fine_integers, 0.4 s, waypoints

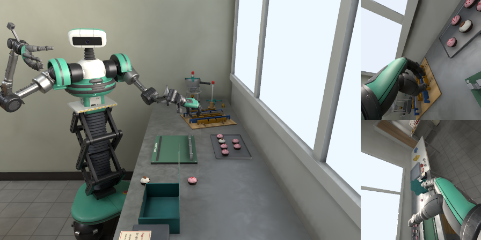R 426 -341 526, 68 73 -4, 66 -63 -40, 96, tips 15 -12 123, 21 106 124, 4 106 125, -13 107 122, -28 104 102. L 584 403 123, -29 44 -85, -53 -81 -24, 18, tips 15 -30 124, 24 -64 125, 6 -63 125, -10 -40 66, -22 -39 59. Base. Camera 1745 -625 660, -74 58 -35, 62 78 0
42564,-34120,52632,-17837,-3779,-14286,9600,1493,-1204,12306,2111,10566,12424,394,10634,12532,-1255,10669,12162,-2815,10437,10222,58374,40309,12341,-26208,6851,5823,1837,1517,-3017,12449,2386,-6358,12522,588,-6349,12488,-996,-4031,6573,-2167,-3922,5945,0,0,0

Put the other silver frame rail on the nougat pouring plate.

42567,-34103,52633,-17839,-3779,-14287,9600,1492,-1200,12307,2113,10562,12425,393,10631,12533,-1256,10666,12164,-2815,10434,10224,55766,44072,12016,-25686,9869,4995,1880,1517,-3028,12449,2390,-6365,12521,586,-6356,12486,-1010,-4017,6500,-2144,-3932,5949,-18,14,0
